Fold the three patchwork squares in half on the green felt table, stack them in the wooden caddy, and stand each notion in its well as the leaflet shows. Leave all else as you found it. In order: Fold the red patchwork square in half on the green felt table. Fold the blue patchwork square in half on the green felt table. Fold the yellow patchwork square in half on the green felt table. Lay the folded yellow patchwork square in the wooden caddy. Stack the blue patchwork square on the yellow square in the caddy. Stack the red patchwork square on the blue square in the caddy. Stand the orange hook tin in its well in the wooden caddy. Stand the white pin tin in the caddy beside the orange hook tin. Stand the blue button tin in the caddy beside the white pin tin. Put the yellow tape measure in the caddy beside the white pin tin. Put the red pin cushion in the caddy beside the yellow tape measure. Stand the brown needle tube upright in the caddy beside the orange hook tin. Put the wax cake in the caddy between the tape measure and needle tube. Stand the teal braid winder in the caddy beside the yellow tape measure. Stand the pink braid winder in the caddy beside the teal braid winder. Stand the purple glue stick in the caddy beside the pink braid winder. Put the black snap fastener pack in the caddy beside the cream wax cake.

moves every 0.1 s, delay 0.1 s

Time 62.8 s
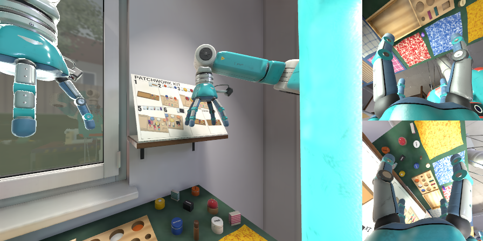C500 R522500346500600500435500424126t500427623i572500623m500572623r428500623e591465337 L447499289500600500564500577126t500573623i573500623m500427623r427500623e417457224 E450500

E518536
E535569
E552601
E563624
E569634
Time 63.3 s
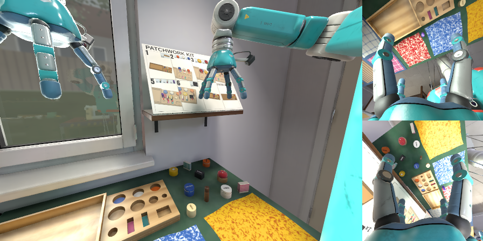C510 R531498348500600500429500430126t500427623i572500623m500572623r428500623e599462333 L452497298500600500571500571126t500573623i573500623m500427623r427500623e417455236 E457514

E566630
E557612
E541581
hold
hold
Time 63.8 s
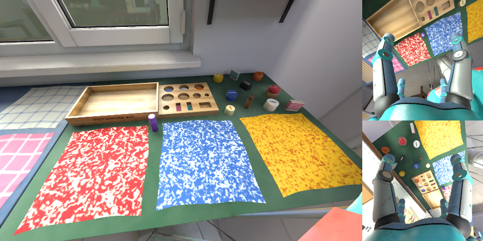C549 R569484334500600500409500458126t500427623i572500623m500572623r428500623e628448296 L478483313500600500590500543126t500573623i573500623m500427623r427500623e423441266 E476551

hold
hold
hold
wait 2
R496502498500496500500t500507500i494500500m500494500r506500500 L497501497500496500500t500493500i493500500m500507500r507500500
R492506497500492500500t500512500i488500500m500488500r512500500 L493503495500492500500t500488500i488500500m500512500r512500500
